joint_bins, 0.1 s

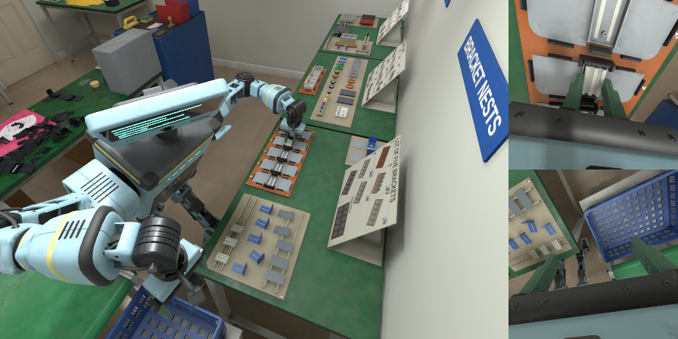R joints 4 136 41 99 131 -88 35, 469 -312 311, 0 0 -100, 0 -100 0, 110. L joints 144 104 -118 116 -98 95 -67, 308 550 33, -11 4 -99, -98 -18 10, 28. Torso joints 365. Base. Camera 729 -397 923, -39 56 -73, 84 54 -3

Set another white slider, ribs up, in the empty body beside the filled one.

128 128 128 128 128 128 128 255 128 128 128 128 128 126 128 58 128 128 128 128
